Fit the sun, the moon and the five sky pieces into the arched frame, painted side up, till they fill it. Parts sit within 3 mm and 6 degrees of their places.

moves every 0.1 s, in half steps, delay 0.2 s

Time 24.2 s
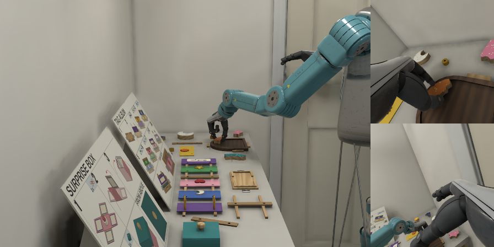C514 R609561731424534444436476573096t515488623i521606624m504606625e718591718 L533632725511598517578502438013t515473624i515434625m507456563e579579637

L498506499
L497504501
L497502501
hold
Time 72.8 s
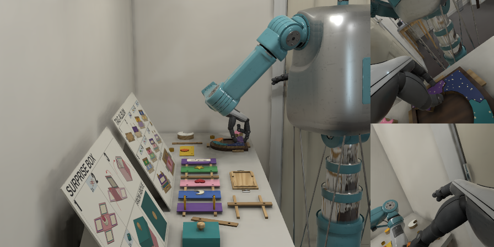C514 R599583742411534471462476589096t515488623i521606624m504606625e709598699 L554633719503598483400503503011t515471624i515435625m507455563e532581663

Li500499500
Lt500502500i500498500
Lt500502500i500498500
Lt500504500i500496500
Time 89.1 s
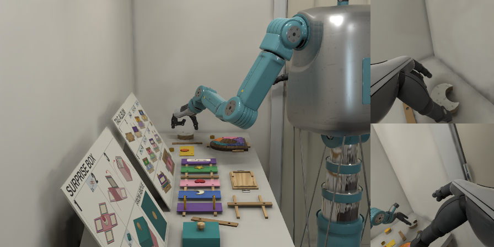C514 R599583742411535471462476589096t515488623i521606624m504606625e709598699 L498628749507586551598502482058t515503625i515404625m506456574e547592652

L500522506
L501516503
hold
hold
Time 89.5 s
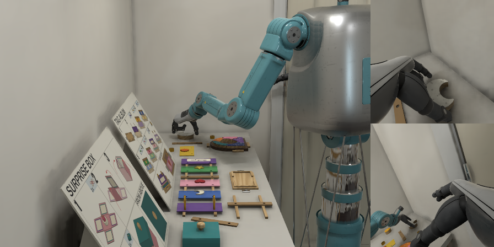C514 R599583742411535471462476589096t515488623i521606624m504606625e709598699 L498634752507586551598502482058t515503625i515404625m506456574e548592655

L500502500
Lt500496500i500506500
L500500500t500490500i500511500
Lt500489500i500512500
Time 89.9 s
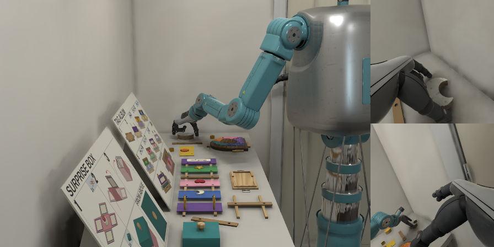C514 R599583742411534471462476589096t515488623i521606624m504606625e709598699 L498635752507586551598503482058t515503625i515404625m506456574e548593655

Lt500490500i500505500
Lt500501500
Lt500496500i500507500m500500499
Lt500491500i501513500m500500497
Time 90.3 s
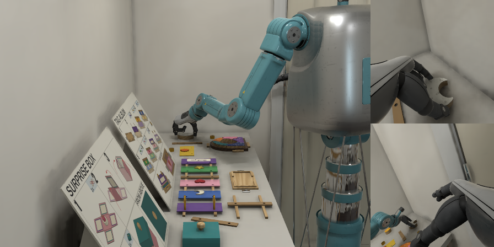C514 R599583742411534471462476589096t515488623i521606624m504606625e709598699 L499634752507586551598503482045t515495625i515413625m506456574e548593655

Lt500488500i501513500
Lt500486500i501514500m500500497
Li501513499m500500497
Lt501486500m500500497
Lm500500497
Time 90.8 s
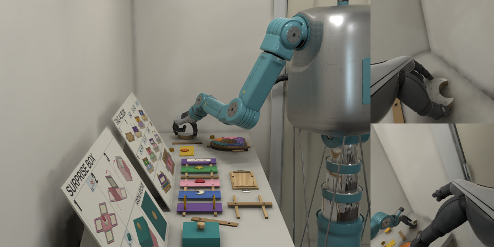C514 R599583742411534471462476589096t515488623i521606624m504606625e709598699 L498634752507586551598503482044t515495625i515415626m506456569e548593655

hold
L500496500m500500497
L500478500
L503456497500498500500m500500497
L513436488500492500500e494496487
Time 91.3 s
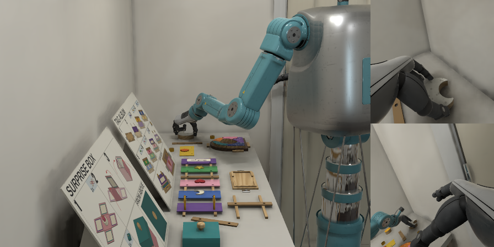C514 R599583742411534471462476589096t515488623i521606624m504606625e709598699 L499633752507586551598503482045t515495625i515415625m506456565e548592655

L527424478500488500500
L553432462500478500500m500499499
L573450446498470499500
L586470436500464500500
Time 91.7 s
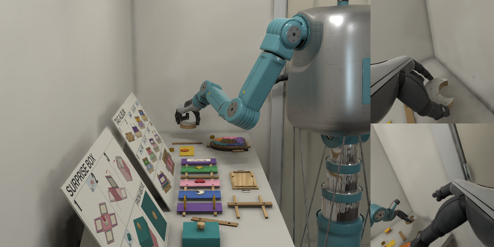C514 R599583742411534471462476589096t515488623i521606624m504606625e709598699 L504619747502586552600503491045t515495625i515415625m506456563e550593651

L589486433500462500500e585524472
L589500433500462500500e590518471
L589510433500462500500e578510469
L588522435500462500500e561502463
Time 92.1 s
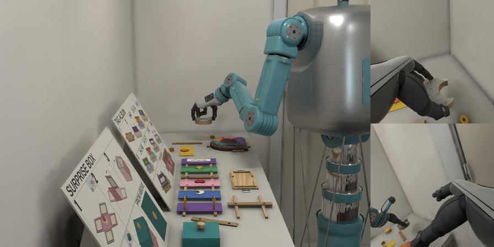C514 R599583742411534471462476589096t515488623i521606624m504606625e709598699 L522614733489585551598503517045t515495625i515416625m506455563e568598645

L582532439500464500500e539496463
L570544449501470498500e526494469
L553550462499478497500e509494476
L532546478498488499500e503496486
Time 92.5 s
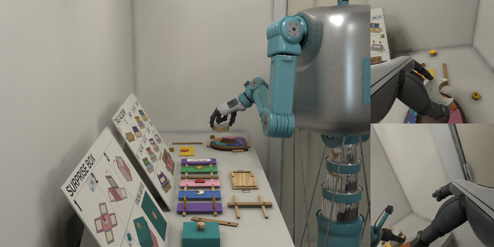C514 R599583742411534471462476589096t515488623i521606624m504606625e709598699 L538620720476585547591502542045t515495625i515416625m506455563e577598637

L514534490
L506520496500498500500
hold
hold
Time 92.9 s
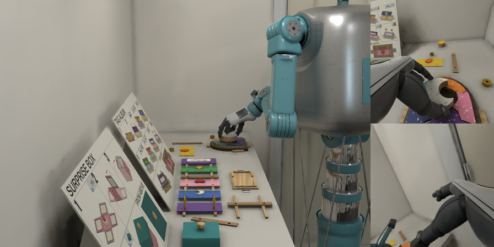C514 R599583742411535471462476589096t515488623i521606624m504606625e709598699 L542628716473585545588503547045t515495625i515416625m506455563e578597634

hold
L498498499501498496500
L499496497506492489500
L498496495509490486500
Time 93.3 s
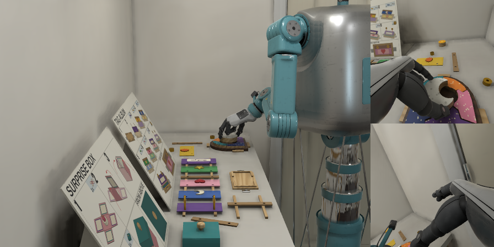C514 R599583742411534471462476589096t515488623i521606624m504606625e709598699 L542628716474585545588502548045t515495625i515416625m506455563e578597634

L498500493513494488500
L498504495512498492500
L499506497
L497506501
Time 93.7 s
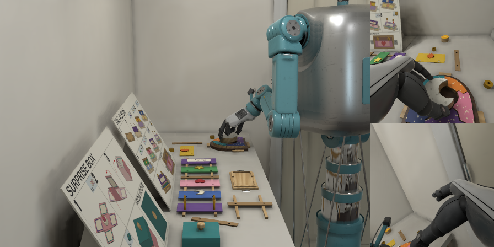C514 R599583742411534471462476589096t515488623i521606624m504606625e709598699 L542628715479583551585490551045t515495625i515416625m506455563e580597632

L497506501499502502500
L496502500
L498500499500502500500
L501502503497502501500
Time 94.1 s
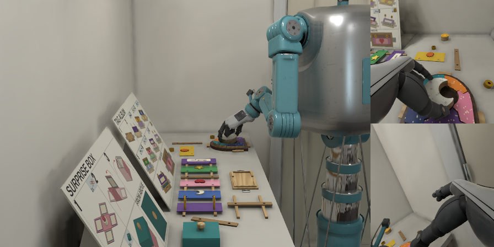C514 R599583742411534471462476589096t515488623i521606624m504606625e709598699 L542629716479583551586490551045t515495625i515416625m506455563e579596632

L503506503492500505500
L502508505486500510500
L504506506483500511500
L503508503486500508500e495506519
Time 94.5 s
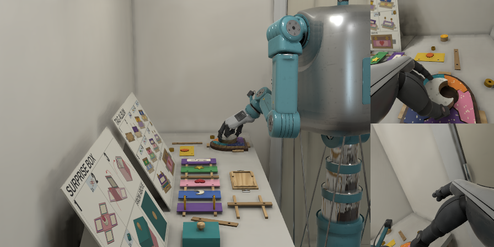C514 R599583742411535471462476589096t515488623i521606624m504606625e709598699 L542630716476585547586496550045t515495625i515416625m506455563e580597634

L501508503
L500506500
hold
hold
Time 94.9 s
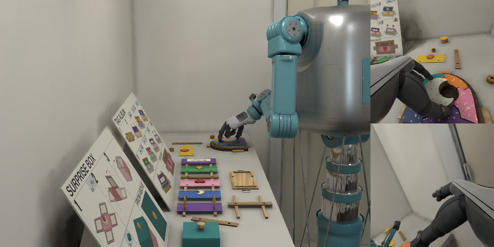C514 R599583742411535471462476589096t515488623i521606624m504606625e709598699 L542631716473587542586502551045t515495625i515416625m506455563e579598637

L500502500
Lt501489500i500509500
Lt500496500i500503500
Lt500501500i500499500
Lt500501500i500499500
Lt499502500i500499500
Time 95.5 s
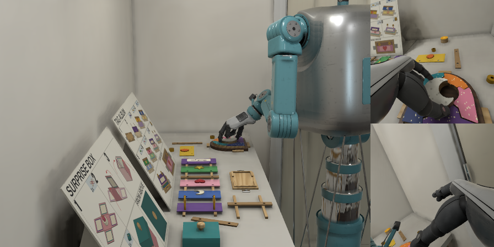C514 R599583742411534471462476589096t515488623i521606624m504606625e709598699 L542631716474587542586502551046t516496625i515415625m506455563e579598637

Lt499503500i500498500
Lt499505500i500494500m500500502
Lt499506500i500491500m500501506
Lt499506500i500495500m500500506
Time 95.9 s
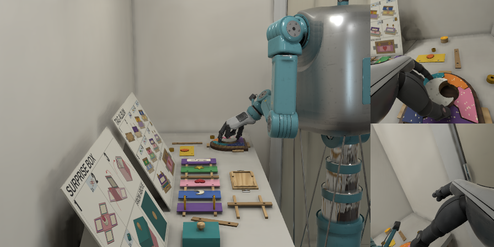C514 R599583742411534471462476589096t515488623i521606624m504606625e709598699 L542631716474587542586502551049t516498625i515413625m506455563e579598637

Lm500500506
Lt499503499m500500505
Lm500501504
Lt500500499m500500503
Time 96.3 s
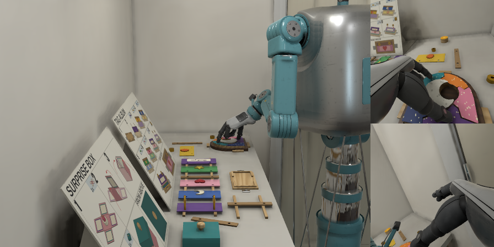C514 R599583742411534471462476589096t515488623i521606624m504606625e709598699 L542631716474587542586502551059t515505625i515406625m506456570e579598637

Lt500499500m500500502
Lt500498500
hold
L500496500t500498501
L498478499
